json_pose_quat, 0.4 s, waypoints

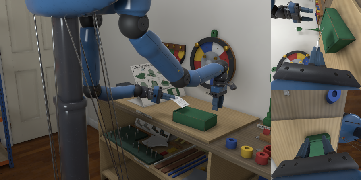R 656 -119 154, 0 0 -100, -96 -28 0, 42. L 547 137 153, 78 -60 -17, -6 20 -98, 0. Base. Camera -451 -1154 685, 48 83 -29, 87 -50 0
{"right": {"position": [0.656, -0.119, 0.154], "rotation": [0.003, 0.801, -0.599, 0.001], "gripper": 0.042}, "left": {"position": [0.547, 0.137, 0.153], "rotation": [0.319, -0.297, 0.704, -0.560], "gripper": 0.000}, "base": [0.000, 0.000, 0.000]}

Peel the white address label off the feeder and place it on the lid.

{"left": {"position": [0.591, 0.078, 0.151], "rotation": [0.316, -0.294, 0.706, -0.562]}}
